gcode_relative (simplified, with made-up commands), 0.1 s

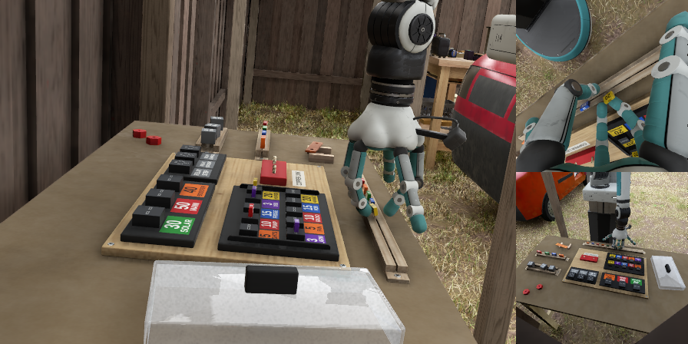R 396 194 891, 0 0 -100, 100 -4 0, 22, tips 0 -19 147, 111 -36 131, 11 15 146, -11 15 146, -113 -36 129. Base. Camera 592 1028 1153, -3 -96 -26, -100 0 8

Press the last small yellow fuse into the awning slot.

G91 G1 X0.7 Y0.8 Z0.1 A0.0 B0.0 C0.0 S18.8
M100 (thumb) 0.0 1.9 0.1
M100 (middle) -0.5 -2.6 0.2
M100 (ring) 1.4 -1.9 -0.3
